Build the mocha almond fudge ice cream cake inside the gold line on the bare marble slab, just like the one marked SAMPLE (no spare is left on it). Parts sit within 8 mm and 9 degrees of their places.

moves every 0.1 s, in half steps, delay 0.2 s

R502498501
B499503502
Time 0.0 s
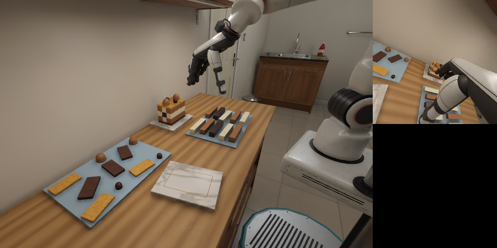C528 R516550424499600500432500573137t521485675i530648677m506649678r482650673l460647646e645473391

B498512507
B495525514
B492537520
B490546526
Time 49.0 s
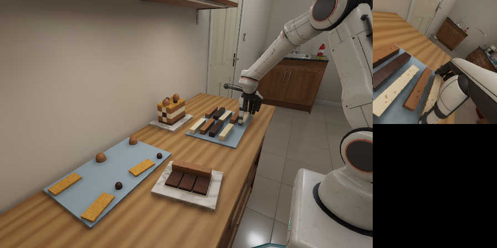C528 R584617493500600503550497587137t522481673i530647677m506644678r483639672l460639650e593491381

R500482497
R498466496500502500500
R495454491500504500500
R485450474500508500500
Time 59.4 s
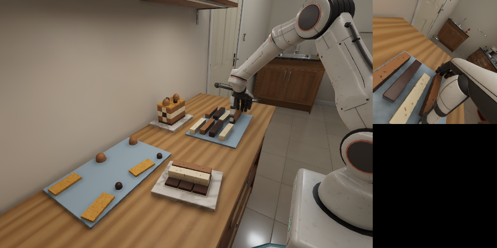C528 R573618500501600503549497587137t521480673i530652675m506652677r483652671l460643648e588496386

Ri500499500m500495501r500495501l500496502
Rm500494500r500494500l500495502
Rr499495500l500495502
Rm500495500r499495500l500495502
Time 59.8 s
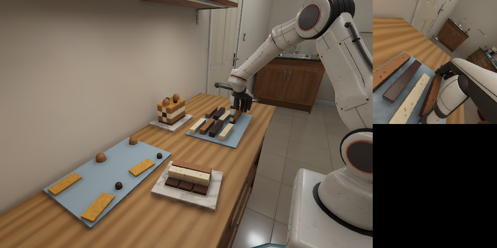C528 R573618500501600503549497587137t521477672i530648677m506645678r483646673l461636651e588496386

Rm500495500r500495500l500495502
Rt500503501i500499500m500499500r500497500l499510496
Rt500507502i500497501
Rt500510503i500497501m500499500
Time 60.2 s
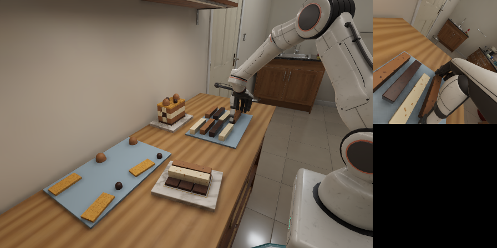C528 R573618500501600503549497587137t522476671i530646678m506642678r482639673l461630654e588496386

hold
Rt499507502
Rm500496501
hold
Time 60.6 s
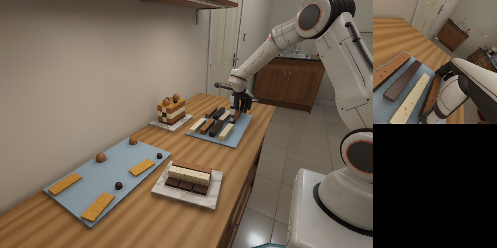C528 R573618500500600503549497587137t522480673i530647677m506643677r482639673l460640650e588496386

hold
R501492498
R501482498
R500466497
R496456492500502500500
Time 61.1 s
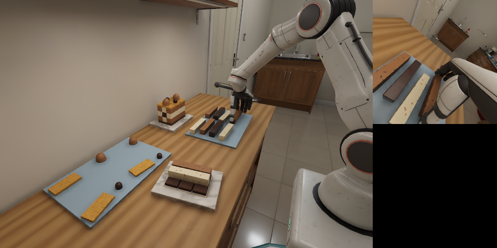C528 R573616500501600503549497587137t522480673i530647677m506643678r482639673l460640650e588495385

R488450474500506500500
R477454455500512500500
R467464434500518500500
R458474419498522499500
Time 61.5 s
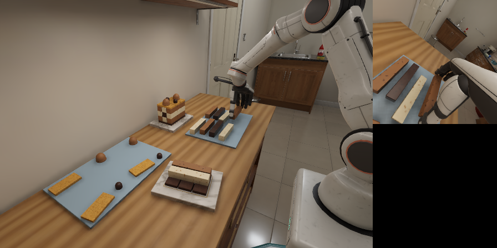C528 R570607495500600503554497584137t522480673i530647677m506643678r482639673l460640650e588490379

R454482408498526499500
R451488405498526499500
R450492404497526500500
R453494406497526500500t499505501
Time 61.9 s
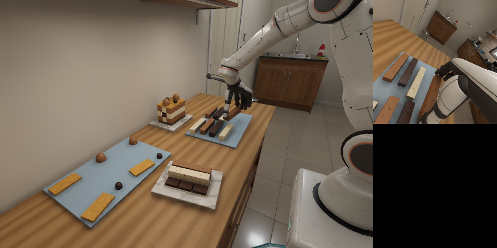C528 R560603476501600504568496573137t521480673i530647677m506643678r482639673l460640650e584486369

R452496404497528500500
R451494405497526500500
R451494408496526499500
R451494405496526499500
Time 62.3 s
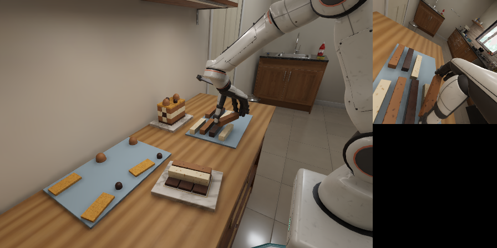C528 R549602456502600504582496557137t521480673i530647677m506643678r482639673l460640650e580484362

R451494405496526502500
R453494406496526502500
R451494408497526500500
R451496405497528500500
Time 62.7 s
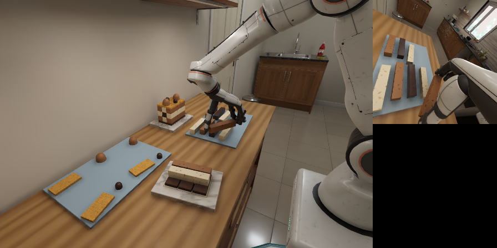C528 R538600435502600503592497540137t521480673i530647677m506643678r482639673l460640650e575484357

R451496405497528500500
R451494405496526502500
R453494406496526502500
R451494408497526500500t499504501i500495502
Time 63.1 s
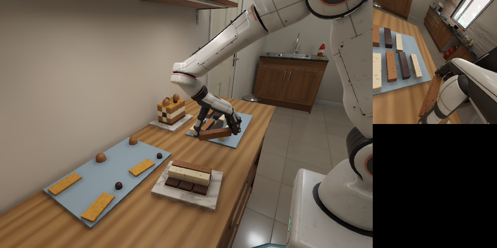C528 R526599415503600502598497520137t521480673i530647677m506643678r482639673l460640650e569485353

R450496407497526500500
R451498405497528503500
R451498405497528503500
R453500406497526500500
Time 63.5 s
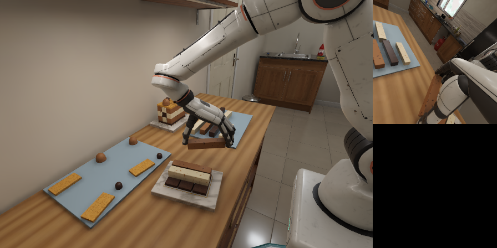C528 R515598394503600502600497499137t521479673i530646678m506643678r482639673l460640650e563487350

R451506408497526500500
R453512409497526503500
R458516419497524503500
R465518427497522503500
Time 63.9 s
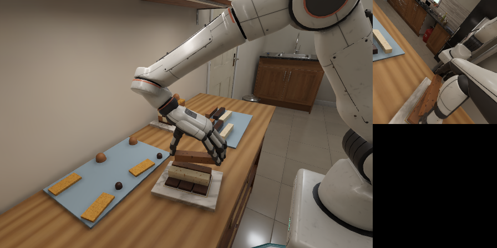C528 R504600374503600501598497479137t521479673i530646678m506643678r482639673l460640650e556491346

R475516448497514503500
R486510467497508500500
R494504485
R500500497497502503500
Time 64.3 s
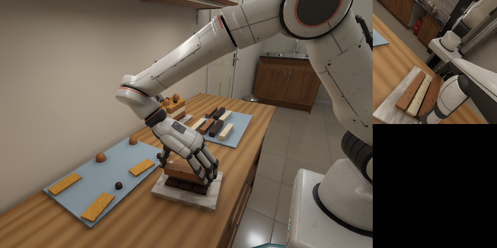C528 R497603362503600501595497468137t521479673i530646678m506643678r482639673l460640650e552494344

hold
hold
hold
hold
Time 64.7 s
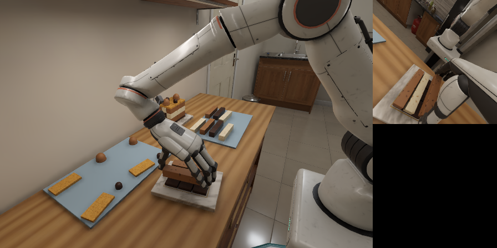C528 R497604361502600499594498467137t521479673i530646678m506643678r482639673l460640650e552493344

R503500503
R505500504
hold
hold
hold
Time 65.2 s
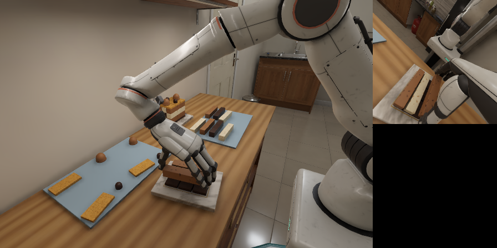C528 R497604362502600499594498467137t521479673i530646678m506643678r482639673l460640650e552494344

R506516502501500498500
R507532504
R507536504501500498500
R506528505
R507520504
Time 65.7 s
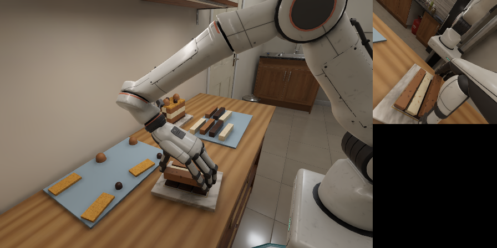C528 R498609362503600500594497467137t521479673i530646678m506643678r482639673l460640650e550496345

R505510504
R503502503
hold
hold
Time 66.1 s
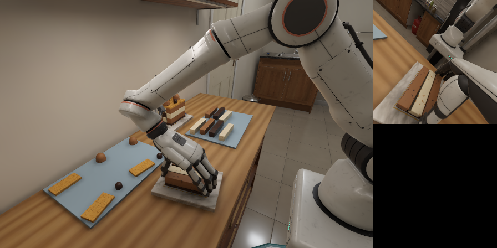C528 R498613363503600500594497467137t521480673i530646678m506643678r482639673l460640650e549496345

Rt500502500i500497501m500498500
Rt501500500i500499500m500499500
Rt500499499i500501500m500501500r500501500l500501500
R502496501t500498499i500502499m500502500r500502500l500502499
Rt500498499i500503499m500503500r500503500
R503496500t500497498i500503499m500503500r500504500l500504498
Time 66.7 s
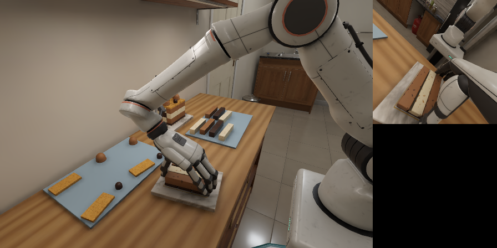C528 R498613363503600500594497467137t521478672i530647677m506644678r482640673l460640650e549496345

R503490500t500495497i500509495m500510496r500510499l500507496
R503482500t500498498m500510495r500515496l500512493
R503470503t500501500m500508496
R506460508500498500500t500503502i500502499r500507497l499508495
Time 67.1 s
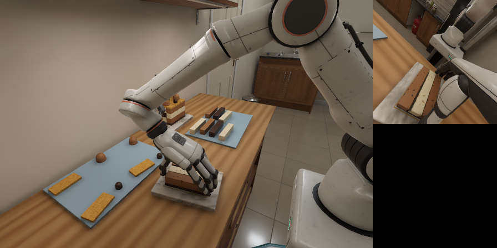C528 R498612363503600500594497467137t521473669i530653675m506651676r482648672l461644647e550496345

R514460524500492500500
R521464546500488500500
R532474571500482500500l500501499
R540484587500476500500
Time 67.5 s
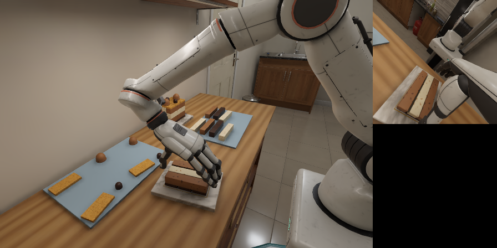C528 R500604367503600500596498471137t521476670i530657672m506656673r482658669l460654641e554492346

R543492593501474498500
R542494597501474498500l499503498
R543498598501474498500l499504497
R545502599501472498500
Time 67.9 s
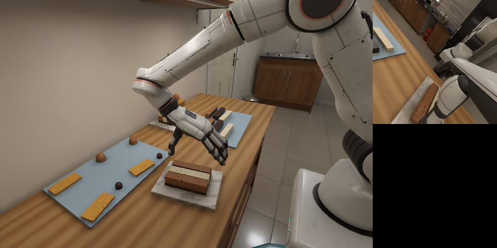C528 R508600385502600500599498489137t521476671i530657672m506656673r482658669l461651643e559490350

R542504597503472500500
R542504597503474500500
R543506598503474500500l499504497
R543506598502474501500
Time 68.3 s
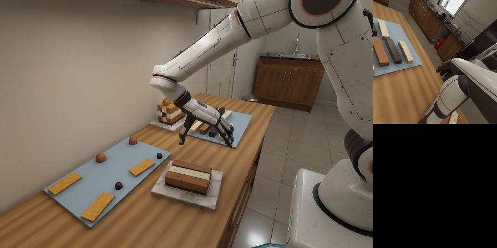C528 R517601407502600500600498510137t521476671i530657672m506656673r482658669l461651643e564488355

R543504598502472501500
R543504598503472500500
R543504598503472500500
R543506595503474500500
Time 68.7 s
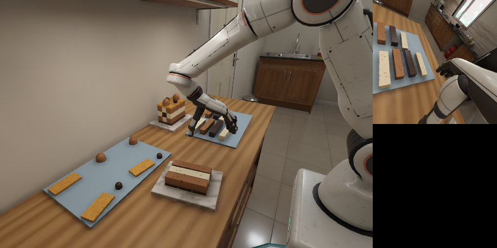C528 R527602429501600500595499530137t521476671i530657672m506657673r482658668l461651643e568488360

R543506598503474500500
R542504600503474500500
R542504600503474500500
R542506597502474501500
